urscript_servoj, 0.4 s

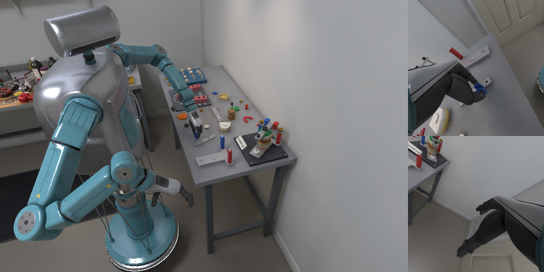R joints -30 50 45 144 58 -83 21, 307 -395 265, 0 0 -100, 100 0 0, 96, tips 15 -12 123, 21 106 124, 4 106 125. L joints 63 56 -103 103 65 -21 -4, 396 200 47, 0 -1 -100, -53 85 0, 8, tips 15 -31 124, 15 -64 125, 7 -45 63. Torso joints 400. Base. Camera 410 -895 963, 2 76 -65, 100 -6 -4
servoj([-0.5313, 0.8797, 0.7771, 2.5086, 1.0150, -1.4414, 0.3668]) # right
rq_move(0) # right
set_thumb([0.015, -0.012, 0.123]) # right
set_index([0.021, 0.106, 0.124]) # right
set_middle([0.004, 0.106, 0.125]) # right
servoj([1.1074, 0.9828, -1.7900, 1.7906, 1.1397, -0.3728, -0.0717]) # left
rq_move(233) # left
set_thumb([0.015, -0.031, 0.124]) # left
set_index([0.015, -0.064, 0.125]) # left
set_middle([0.007, -0.045, 0.063]) # left
set_torso([0.400])
set_base([0.000, 0.000, 0.0000])

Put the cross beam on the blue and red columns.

servoj([1.0153, 1.0617, -1.7965, 1.8285, 1.0469, -0.2994, -0.0589]) # left
rq_move(255) # left
set_thumb([0.015, -0.035, 0.123]) # left
set_index([0.016, -0.059, 0.124]) # left
set_middle([0.007, -0.044, 0.064]) # left
set_base([0.000, 0.000, -0.0002])
